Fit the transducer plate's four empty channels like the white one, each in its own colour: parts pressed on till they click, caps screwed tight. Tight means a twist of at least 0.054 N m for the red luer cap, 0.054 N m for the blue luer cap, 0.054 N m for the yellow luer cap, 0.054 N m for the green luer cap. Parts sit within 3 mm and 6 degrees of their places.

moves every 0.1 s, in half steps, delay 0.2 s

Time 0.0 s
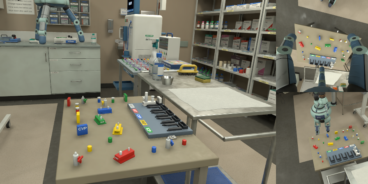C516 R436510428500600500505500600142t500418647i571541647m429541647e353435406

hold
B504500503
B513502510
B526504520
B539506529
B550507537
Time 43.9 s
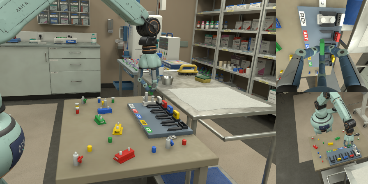C516 R517563481510599499597490476011t500487647i512507647m489506645e444460445

R571500397497500491500
R571502397t500509496i490491494m507495496
R567508404497502494500
R550538431497502494500
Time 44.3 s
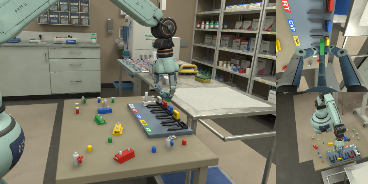C516 R533563459515599498596485476010t500487646i511507647m489506645e450463436

R527566461499500496500i491491494
R510566485
R503548497
R499524501
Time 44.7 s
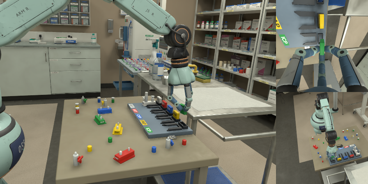C516 R544570443518598497595482475010t500487647i511507647m489506645e457470430

R499508501
hold
hold
hold
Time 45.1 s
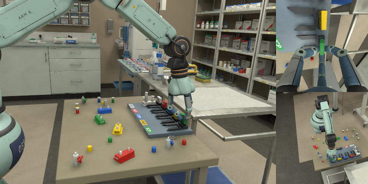C516 R544577443518598496595481476010t500487647i511507647m489506645e459472430

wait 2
R500504500
R500506500500498500500
R496506501t501510495i491490494m506496497
R494504503
R496504504
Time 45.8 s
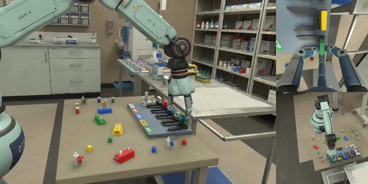C516 R544578443518598497595481476010t500487647i511507647m489506645e459473430

R499506501500500503500
R504508499501500510500
R507508499504500516500
R504506499
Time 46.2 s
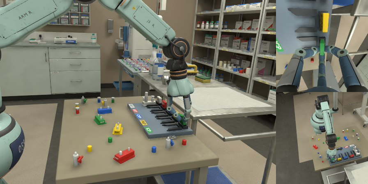C516 R543578443518598497595482476010t500487646i511507646m489506645e459473430

hold
hold
R506506497502502514500
R511510495505502526500
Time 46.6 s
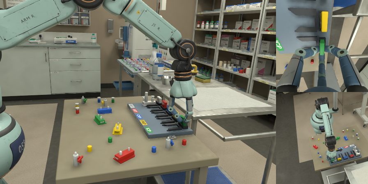C516 R544580443511599498596489476010t500487646i511507646m489506645e462477430

R510510496504500519500
R503506500503500506500t501507497i493493496m504497498
Rt500502499i498498499m501499499
Rt500499500i501501500m499501500
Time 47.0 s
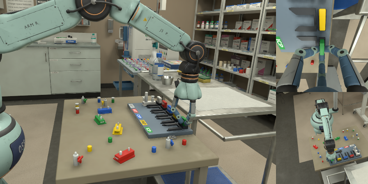C516 R546581442499600501597501475010t500487646i511507646m489506645e466486429

Rt500497500i503501500m497502500
Rt500495500i504502500m496503500
Rt500494500i506503500m495503501
R500500500i504502500
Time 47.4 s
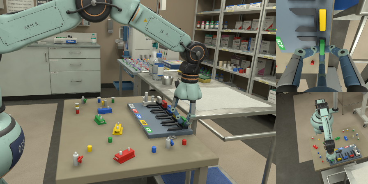C516 R545581443499600501597501475014t500485647i513508647m487507646e466486429

Rt500498500
hold
hold
R500480500
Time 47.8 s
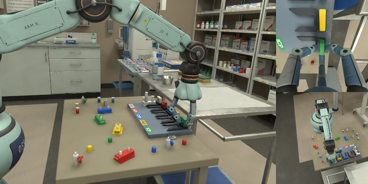C516 R545581443499600501597501475025t500479647i518510647m483510647e466486429

R497458497500498500500t500495500i505503500m495503500
R486438488500492500500t500492500i507504500m492505500
R470432474500482500500
R446450452500470500500i504502500
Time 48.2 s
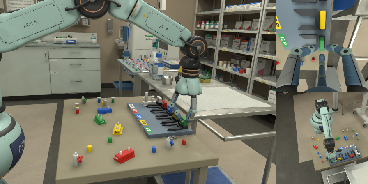C516 R545575442499600501597501477030t500477647i520512647m481511647e465484429

R424482431500460500500
R413498422500456500500
R412500421499456499500
R413500422499454499500
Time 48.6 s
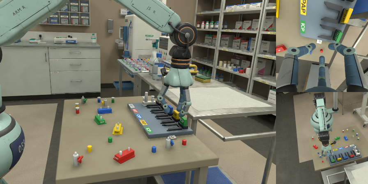C516 R532567431500600501600500501042t500471647i525514647m475514647e456468424

R413500422499454501500
R413500422499454501500
R413500422499454501500
R412500424499454501500
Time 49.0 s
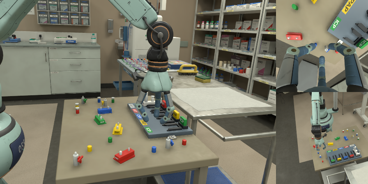C516 R513567414501600501594499534042t500471647i525514647m475515647e444454416

R416504425499456501500
R432528440497464500500
R453552459497472500500
R477554478499484501500
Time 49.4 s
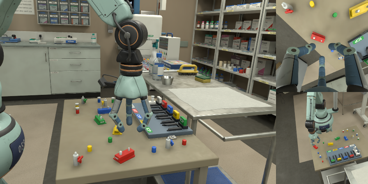C516 R494568398501600501578498563042t500471647i525514647m475515647e434445410

R493542493
R500522500
hold
R500500500
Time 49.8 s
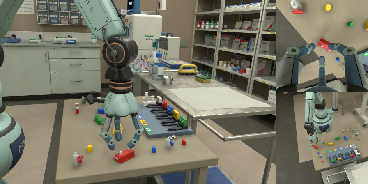C516 R490579394501600501571499570042t500471647i525514647m475515647e437448407

hold
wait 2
R503518500
R503536500
R503540500
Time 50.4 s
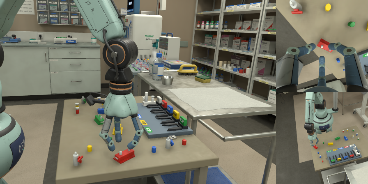C516 R490579394501600500571499570042t500471647i525514647m475515647e437448407

R500534500
R500522500
R500512500
R500506500
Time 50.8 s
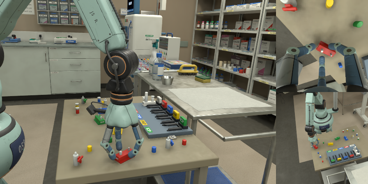C516 R490587394500600500571499570042t500471647i525514647m475515647e442452406

hold
hold
Rt500505500i495497500m504497500
hold
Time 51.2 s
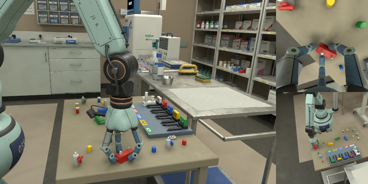C516 R490588394501600500571499570042t500471647i525514647m475515647e443453406

Rt500505500m504498500
Rt500505500i495497500m505498500
Rt500505500i495497500m505498500
Rt500505500i495497500m504497500
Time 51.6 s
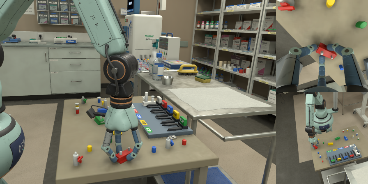C516 R490588394501600500571499570032t500477647i520512647m479512647e443453406

Rt500502499i497499499m502499499
Rt500505498i493496497m506497497
Rt500508496i489494494m510494495
Rt500506497i491495495m508496496
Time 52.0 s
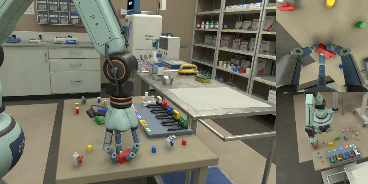C516 R490588394501600501571499570027t500480647i519510648m481511647e443453406

Rt500505498m508496497
Ri493496497
hold
hold
